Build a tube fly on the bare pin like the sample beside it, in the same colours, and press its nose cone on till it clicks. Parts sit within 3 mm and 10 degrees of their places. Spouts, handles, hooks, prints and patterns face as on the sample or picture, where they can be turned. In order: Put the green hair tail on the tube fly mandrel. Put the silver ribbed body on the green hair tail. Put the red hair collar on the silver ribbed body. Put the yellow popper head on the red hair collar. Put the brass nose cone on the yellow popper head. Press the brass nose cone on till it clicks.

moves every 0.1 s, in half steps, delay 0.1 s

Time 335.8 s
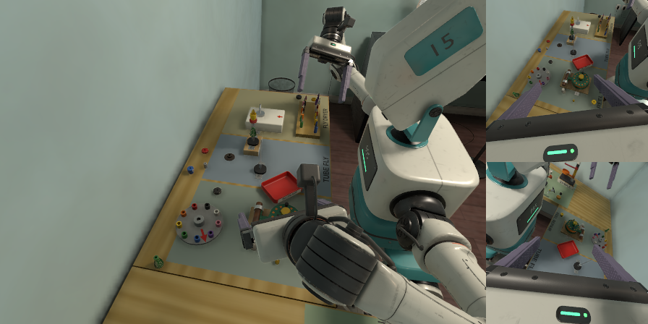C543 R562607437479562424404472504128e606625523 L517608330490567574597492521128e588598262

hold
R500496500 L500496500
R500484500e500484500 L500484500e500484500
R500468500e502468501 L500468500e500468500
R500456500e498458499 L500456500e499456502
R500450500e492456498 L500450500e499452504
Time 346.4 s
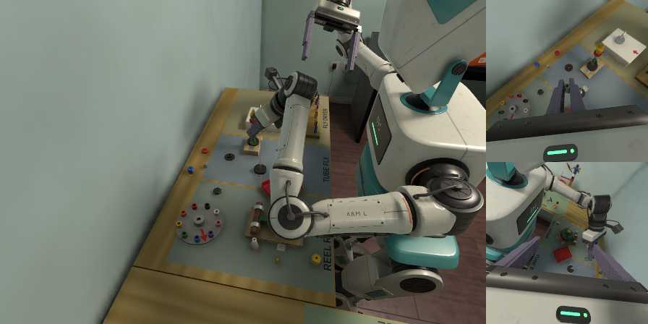C543 R562582437479562424404472504128e606600523 L507630422459580543573500568012e524615330

L519502520
L521504525
L521504525
L520504523
L514508515
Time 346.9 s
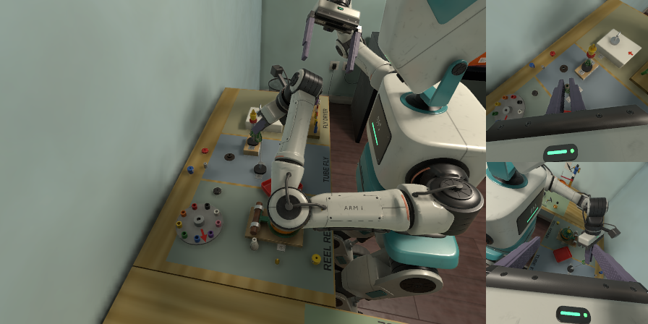C543 R562582437479562424404472504128e606600523 L512631428459580543573500568012e524614336

L508514507
L501518503
L500520500
L500532500
L500548500
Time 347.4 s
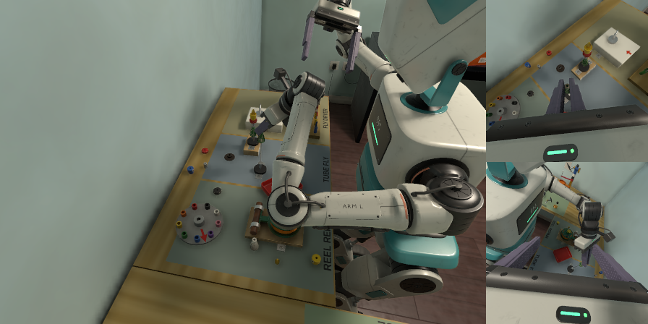C543 R562582437479562424404472504128e606600523 L514634430459580543573500568012e524616337

L500554500
L500556500
L500558500
L500558500
L500552500
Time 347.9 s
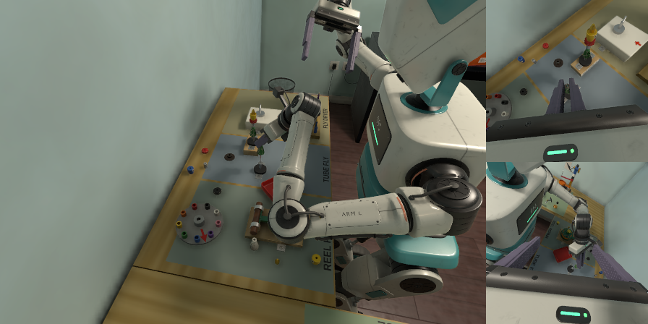C543 R562582437479562424404472504128e606600523 L514649430459580543573500568012e526625334

L500542500
L501530498
L500518500500500500519
L500508500
L500504500
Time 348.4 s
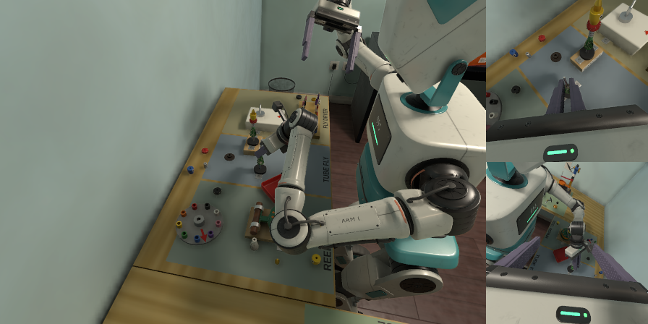C543 R562582437479562424404472504128e606600523 L514659430459580543573500568012e527630331

hold
hold
hold
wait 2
L500486500
L500470500
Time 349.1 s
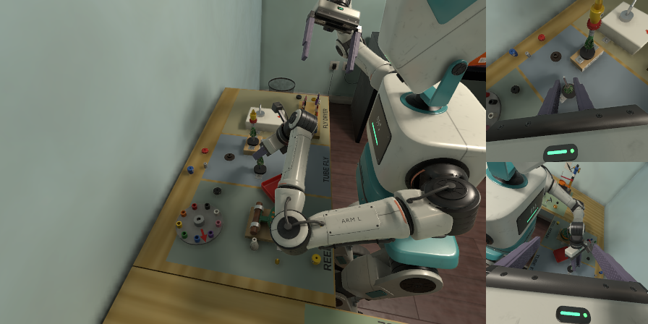C543 R562582437479562424404472504128e606600523 L514660430459580543573500568031e527630331

L500446500
L497424501
L489418501500502500500
L475430501500504500506
L446476500500506500500
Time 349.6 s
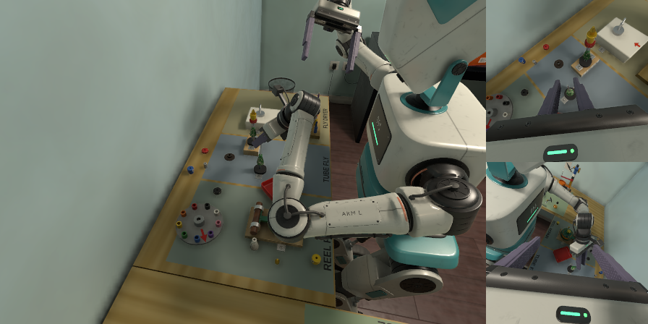C543 R562582437479562424404472504128e606600523 L513644430459580544573500568031e525622334

L418520502500508500500
L405542502502508501500
L405544502502510501500
L407546503501510503500
L405544502501510503500
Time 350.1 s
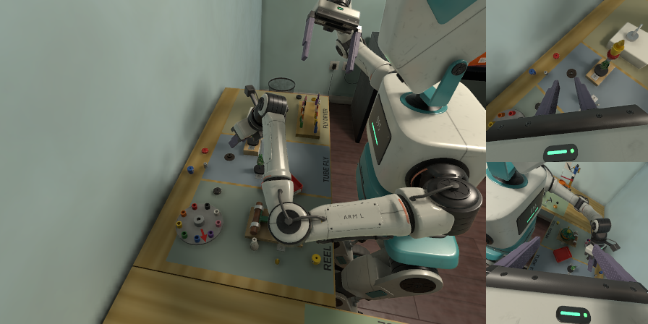C543 R562582437479562424404472504128e606600523 L492647431464580547578499562037e525622331

L406546500500510500500
L411548504500508500500
L428556509501506503500
L448560511501504503500
L471550512
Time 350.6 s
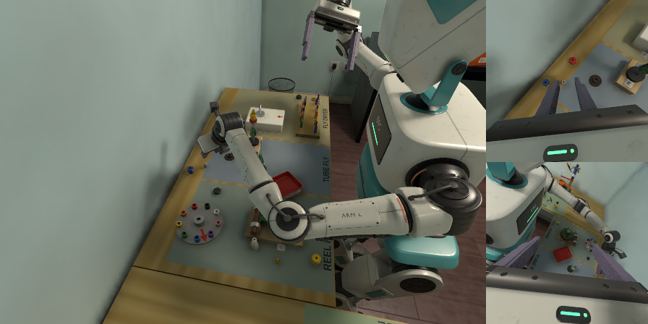C543 R562582437479562424404472504128e606600523 L468660432468580550583499555037e526625335

L487534508
L496518505
hold
hold
hold
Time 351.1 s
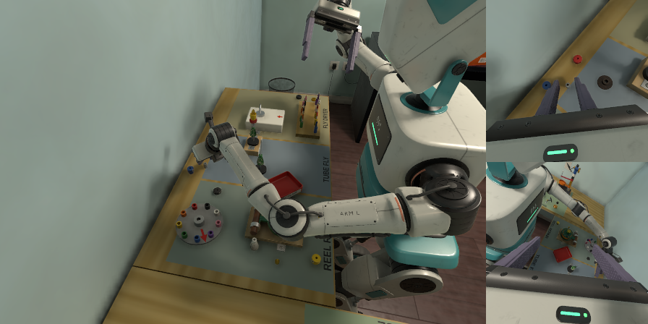C543 R562582437479562424404472504128e606600523 L464668434467580550584500555037e527628338

L497510503
L496520505
L496526505
L498526506
L498524506
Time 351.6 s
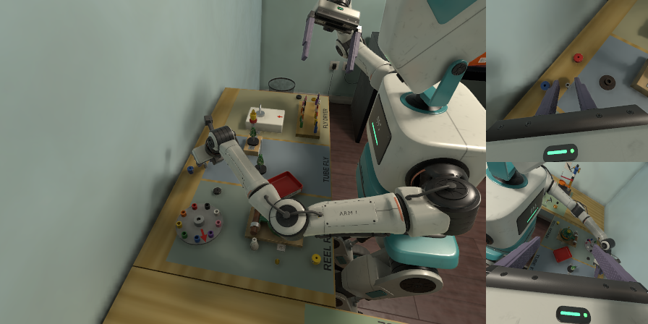C543 R562582437479562424404472504128e606600523 L463672435467580550584500555037e527629339

L497520503
L499512502
L500504500
hold
L500500500500500500471
L500500500
hold
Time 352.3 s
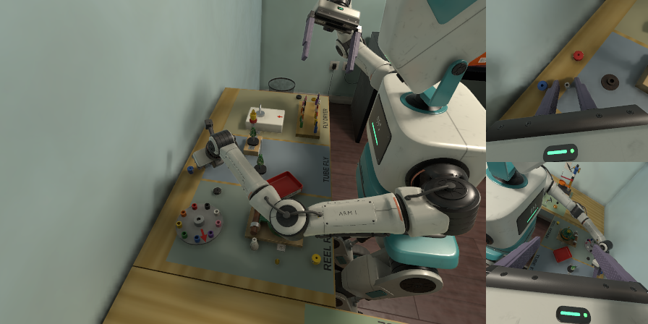C543 R562582437479562424404472504128e606600523 L463676435467580550584500555037e528631340

hold
hold
hold
hold
L500500500500500500496
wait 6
L500488500
L503472499
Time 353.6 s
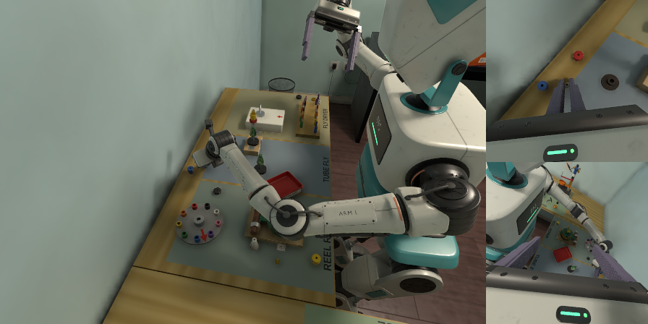C543 R562582437479562424404472504128e606600523 L463676435467580550584500555012e528631340

L520450498
L539436495
L561434494e494488473
L576436492e496492474
L582438492
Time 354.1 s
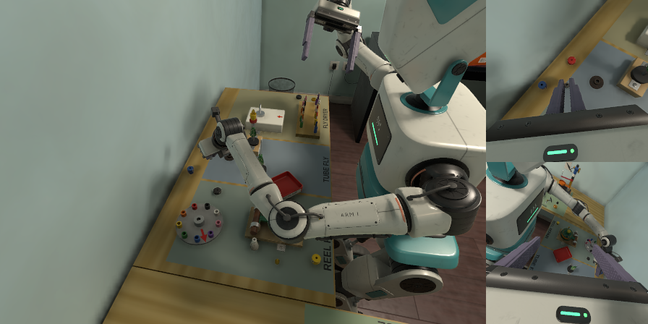C543 R562582437479562424404472504128e606600523 L471662434467580551584500555012e526627335

L584438493
L584440493
L584438493
L584438493
L582442492
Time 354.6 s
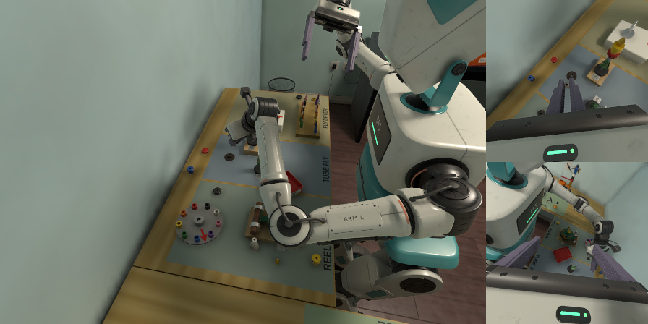C543 R562582437479562424404472504128e606600523 L494645432467580551584500555012e525622330

L578456493
L569474494
L547496496
L526512498
L511514499
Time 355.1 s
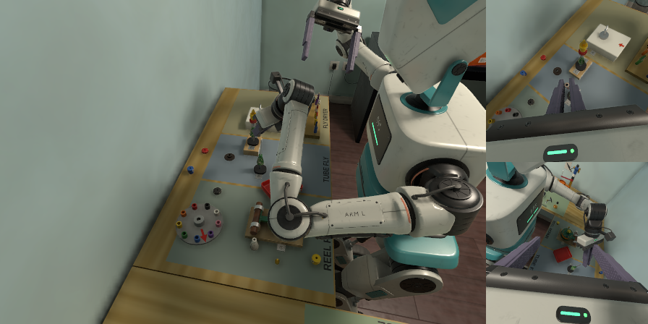C543 R562582437479562424404472504128e606600523 L513635430467580551584500555012e524618331

L504506501
hold
hold
L500504500
L500510500
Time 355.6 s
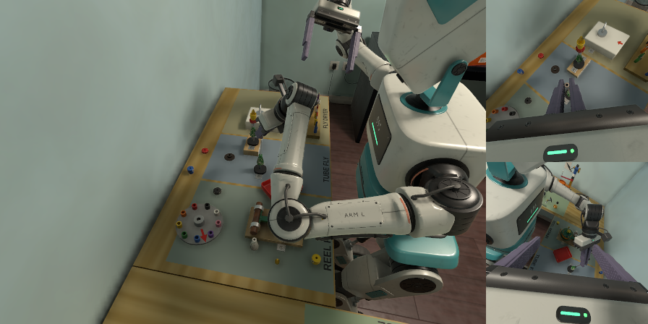C543 R562582437479562424404472504128e606600523 L515637430467580550584500555012e525619331

L500514500
L500516500
L500526500
L500538500
L500546500
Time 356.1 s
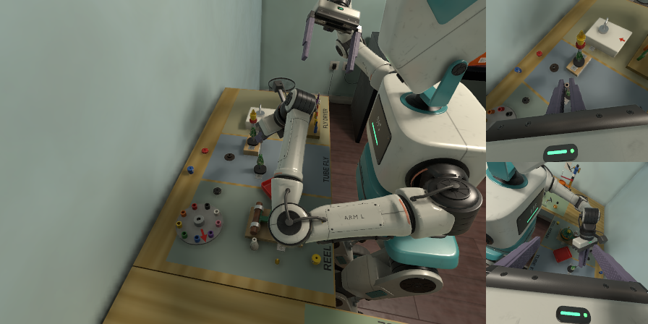C543 R562582437479562424404472504128e606600523 L515643430467580550584500555012e525621330

L500550500
L500544500
L500536500
L500526500
L500516500500500500519
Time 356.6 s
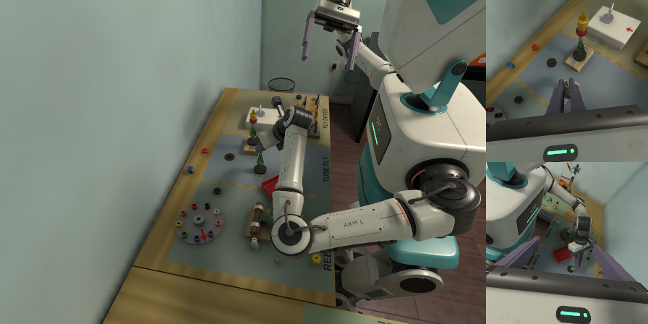C543 R562582437479562424404472504128e606600523 L515654430467580550584500555012e527628327

L500508500
hold
hold
hold
hold
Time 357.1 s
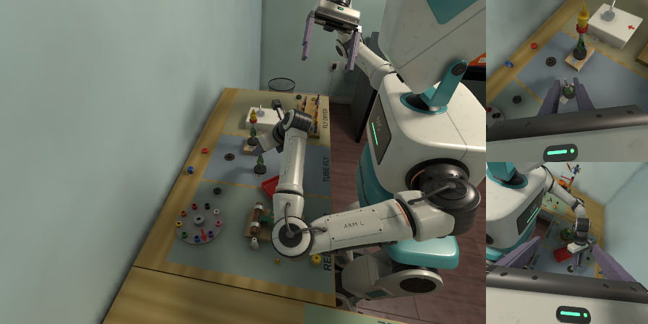C543 R562582437479562424404472504128e606600523 L515656430467580550584500555031e527630327

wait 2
L500486500
L500468500
L500442500
L495426503500500500520
L473440513499498502500
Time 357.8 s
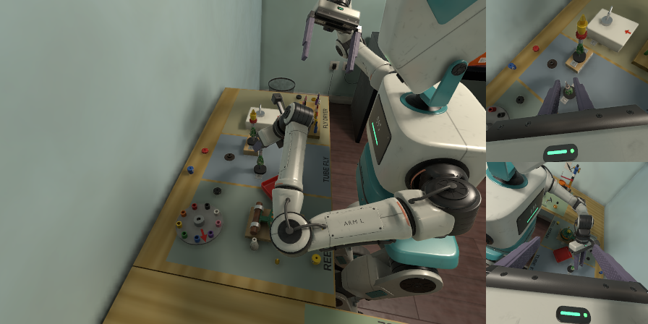C543 R562582437479562424404472504128e606600523 L515649430467580551584500554031e526626328

L449470524501496503500
L427504534503492503500
L414530540505490504500
L409540543505492504500
L409542543505492504500
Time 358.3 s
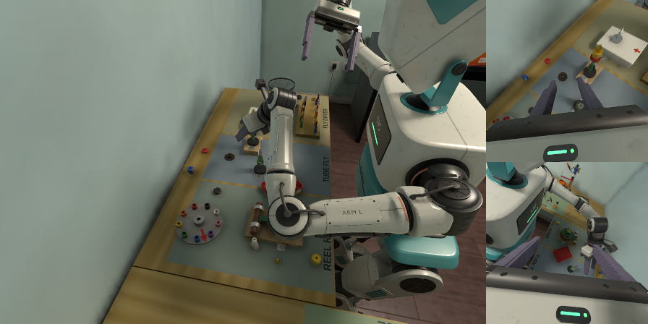C543 R562582437479562424404472504128e606600523 L499644437463579550581500559051e525621335

L407544542507490504500
L408544541506490506500
L410542541505490506500
L414546542505492506500
L427554538505494506500
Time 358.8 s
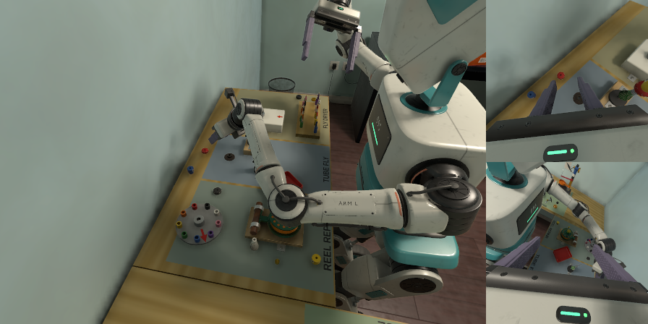C543 R562582437479562424404472504128e606600523 L474655449457575550576500565051e527623347

L445560529503494503500
L467550519
L486534512
L494518505501500503500
hold
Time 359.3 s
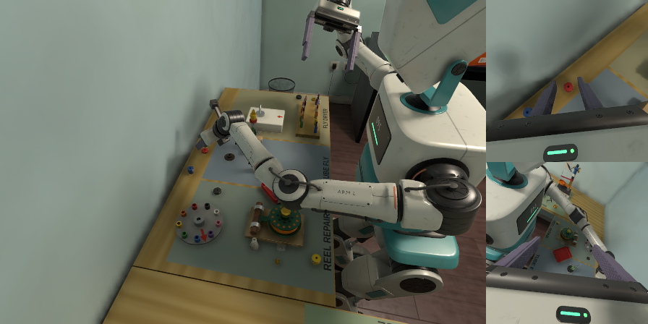C543 R562582437479562424404472504128e606600523 L462668456454574549573500568051e531625358

hold
hold
L499508504
L496518505
L496524505
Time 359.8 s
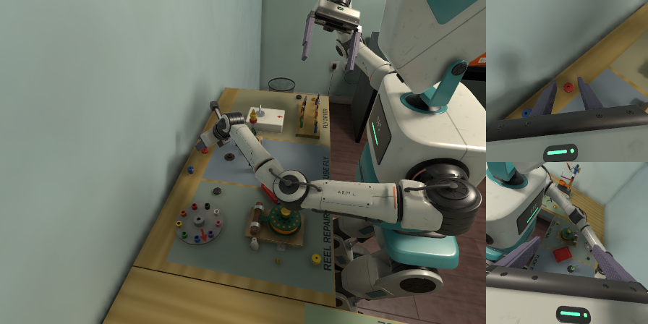C543 R562582437479562424404472504128e606600523 L461670456453573550573500568051e531626359

L496526505
L496522505
L496516505
L497510501
hold
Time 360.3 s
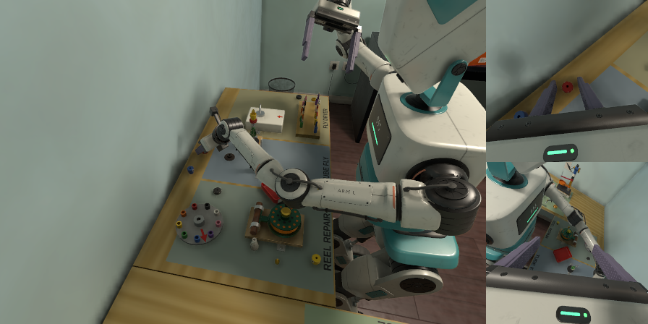C543 R562582437479562424404472504128e606600523 L460676458454573550573500568051e533628361

L500500500
L500500500500500500468
hold
hold
hold
hold
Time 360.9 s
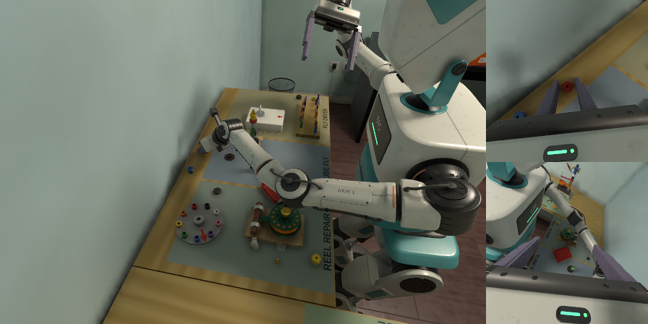C543 R562582437479562424404472504128e606600523 L460676458453573550573500568027e533628362

hold
hold
L500500500500500500504
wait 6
L500488500
L504474499
L517454493500502500500
L531442482500504500500
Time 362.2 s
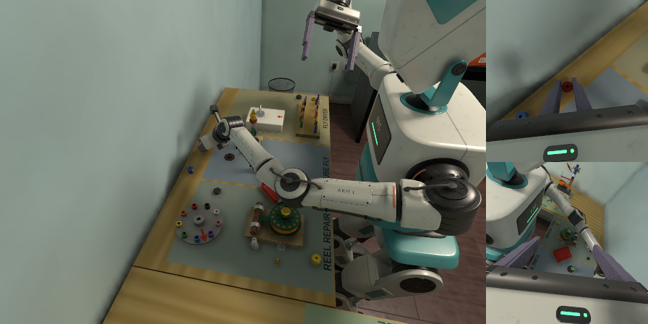C543 R562582437479562424404472504128e606600523 L461672458454573550573500568026e533627361

L553440472500508500500
L569446465501512498500e481506433
L576448463499512497500e487504435
L577448461499512497500e490502445
L577448461498512499500e491494449
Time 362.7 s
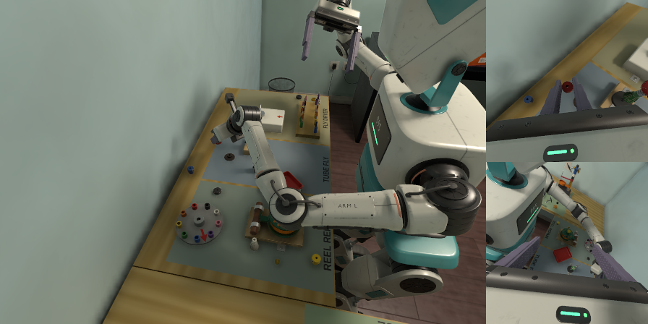C543 R562582437479562424404472504128e606600523 L478656449458573554579500562026e528627345

L579450462498512499500
L578448464499512497500
L578448464499512497500
L577446461501512498500
L575450460501510498500
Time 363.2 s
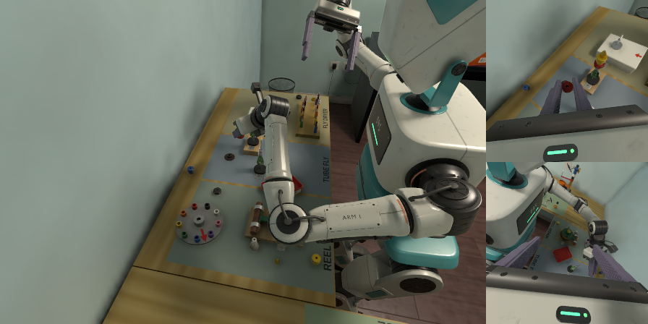C543 R562582437479562424404472504128e606600523 L499641438463573558585501553026e526624332

L569466467498510499500
L559486472498508499500
L539504481
L522516490
L509514497
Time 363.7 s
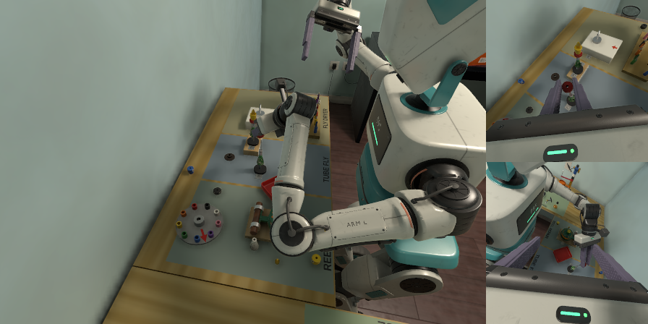C543 R562582437479562424404472504128e606600523 L514636431467573560588500547026e525622325

L503504499
hold
L500498500500502500500
hold
hold
L499506502
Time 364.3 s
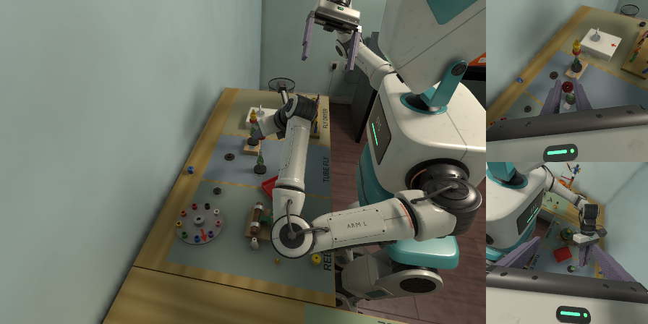C543 R562582437479562424404472504128e606600523 L515637430468573560588500547026e526623324

L499512502
L500514500
L500516500
L500528500
L500538500
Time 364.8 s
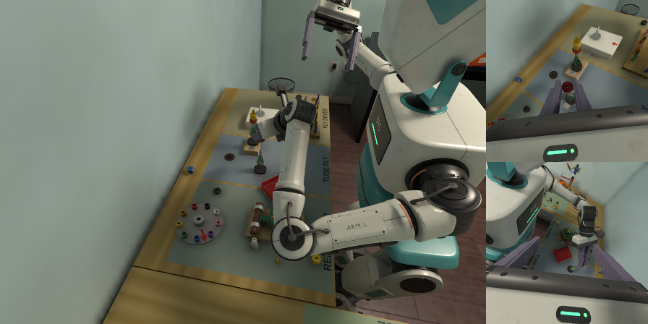C543 R562582437479562424404472504128e606600523 L515640431468573560588500547026e526625324

L500540500
L500536500
L500528500
L500518500500500500519
hold
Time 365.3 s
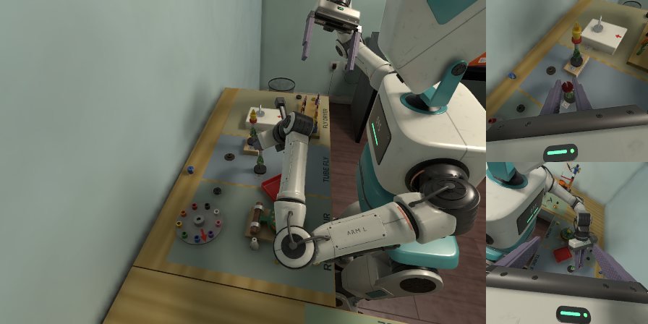C543 R562582437479562424404472504128e606600523 L515650431468573560588500547026e528631322

L500502500
hold
hold
hold
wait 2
L505492491
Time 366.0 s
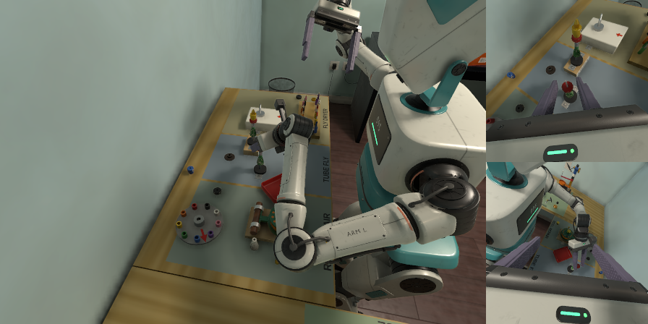C543 R562582437479562424404472504128e606600523 L515651431468573560588500547045e528631321

L511484478
L521472458
L523460440500496500540
L507456425499488497540
L485458414497478497540
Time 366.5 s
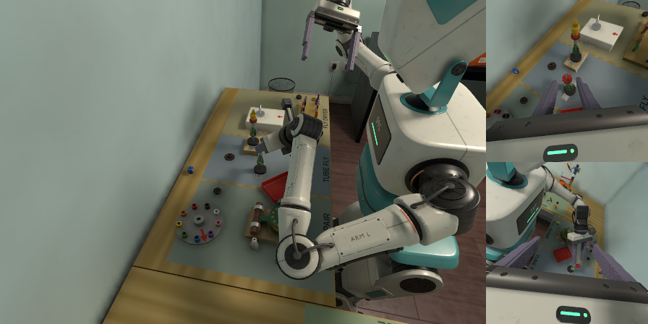C543 R562582437479562424404472504128e606600523 L519645422467573560588500548045e528629315

L470460407497472497540
L466460406497470497540
L464460405497470497540
L464460405497470497540
L464460405497470497522
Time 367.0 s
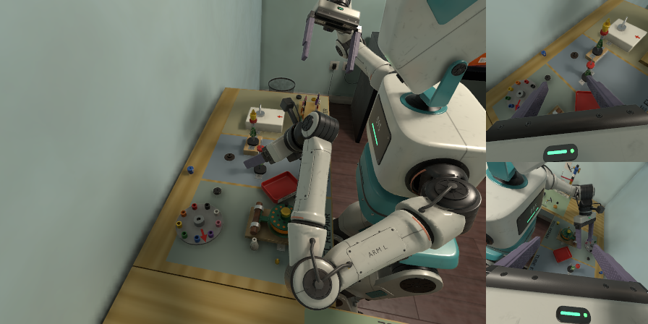C543 R562582437479562424404472504128e606600523 L512633397455575549573499568106e532621300

L464460405497470497500
L464460405497468497500
L466460406497468497500e527458452
L468462406497470497500e532452451
L468462408496472499500e530464457
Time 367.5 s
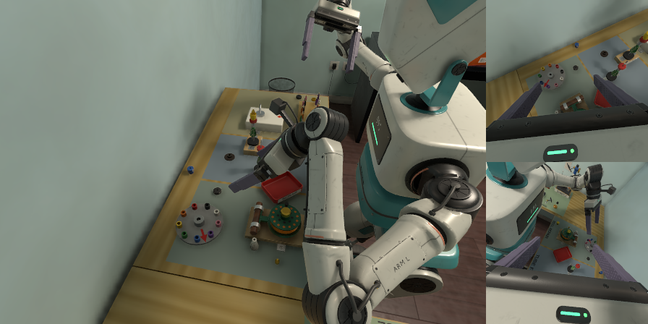C543 R562582437479562424404472504128e606599524 L502622371446577533551499586128e538612286

L472468420497474497500e529468467
L478472437499478497500e523472474
L485480455498486499500e516484482
L491490474498492499500
L495496488
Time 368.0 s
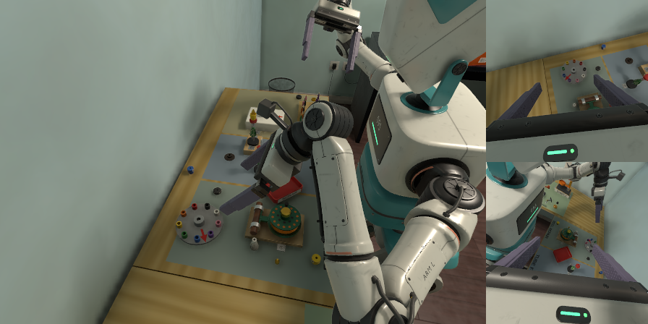C543 R562582437479562424404472504128e606600523 L496614351442579519531500595128e545604277

hold
hold
hold
B498500504
B490500515
B480499531
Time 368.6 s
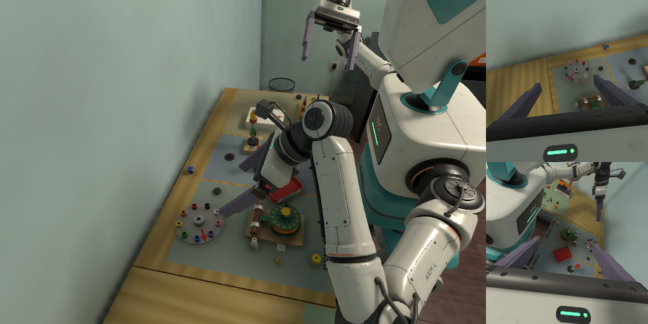C543 R562582437479562424404472504128e606600523 L495613349442579518529500596128e546604277

L504498495 B471499546
R503498497 B464498557
B459498564
L502498501 B457498568
L502498501499498502500 B458497567
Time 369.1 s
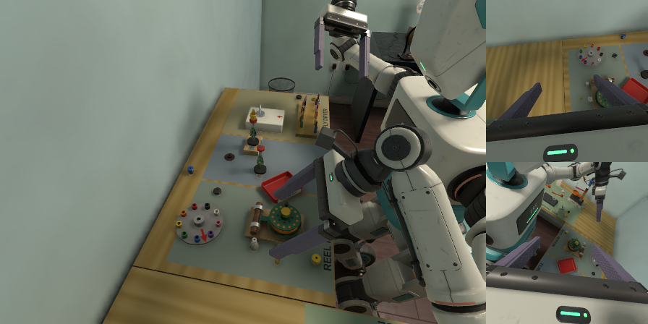C543 R570582422493562422405472486128e598600515 L521614323439579507511500599128e584604262

B462497561
L499500502500500500500 B468498551
R497502501 B476499538
L497502501 B486500523
hold
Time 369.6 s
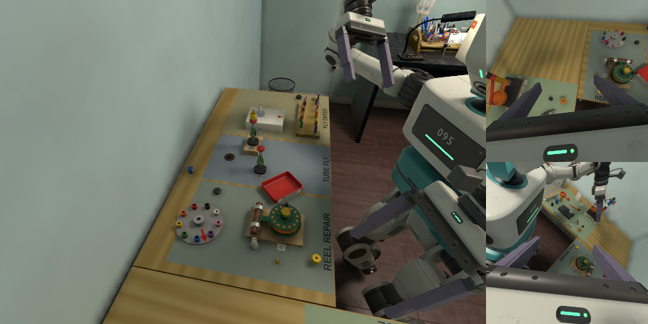C543 R584582407510562422410472466128e590600504 L557613300438579493489500599128e632604254

L495502503
R497500501
hold
hold
hold
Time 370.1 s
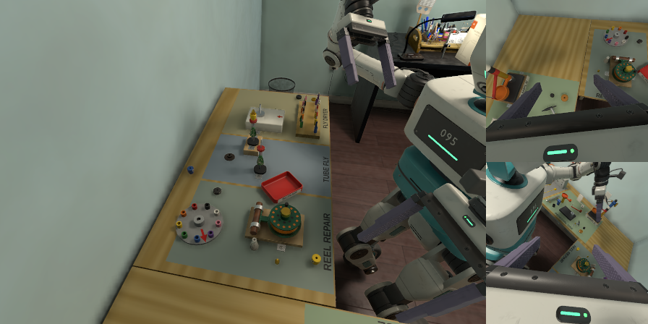C543 R584582407511562422410472465128e590600504 L559613300439579493488500599128e634604254

R495508494501502498460
R494516486501506498460
R487530473503512497460
R479544460506516495500
R473560446506520494460
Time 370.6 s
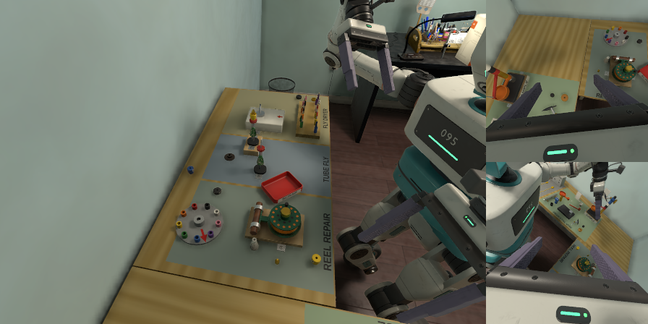C543 R583586404508563422408474469107e590600503 L559613300439579493488500599128e634604254

R469570438507526492460
R468572436507528492500
R466574435507528492500
R466574435505528491500
R466574435505528491500
